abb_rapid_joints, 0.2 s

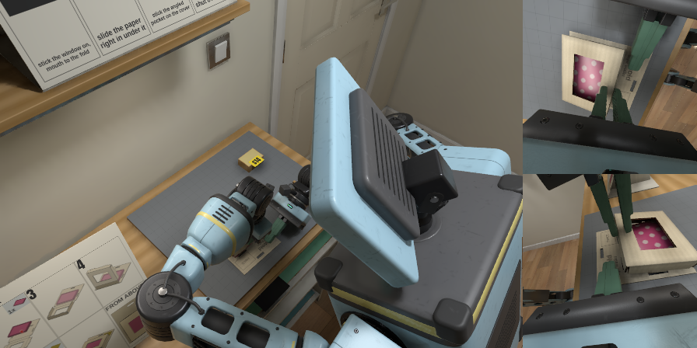R joints 87 47 -86 120 -96 28 -23, 409 -10 29, 9 86 -51, 100 -10 0, 0. L joints 116 23 -94 110 83 -85 -10, 445 43 65, 10 -2 -99, -99 12 -10, 12. Torso joints 412. Base. Camera 90 478 990, 38 -52 -76, -79 -61 3
T_ROB_R: MoveAbsJ [87.2,46.7,-86.1,120.2,-96.4,27.6,-22.8], vmax, fine, tool0;
T_ROB_R: g_MoveTo 0.0;
T_ROB_L: MoveAbsJ [116.4,22.5,-94.1,109.8,83.3,-84.8,-9.5], vmax, fine, tool0;
T_ROB_L: g_MoveTo 11.8;
Set_torso [411.6];
Set_base [0.0,0.0,0.0];

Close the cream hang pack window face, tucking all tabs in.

T_ROB_R: MoveAbsJ [87.1,46.2,-86.8,119.3,-97.1,28.5,-22.3], vmax, fine, tool0;
T_ROB_L: MoveAbsJ [116.2,22.9,-95.1,112.2,79.4,-83.8,-7.1], vmax, fine, tool0;
T_ROB_L: g_MoveTo 11.5;
Set_base [-0.1,-0.1,0.0];
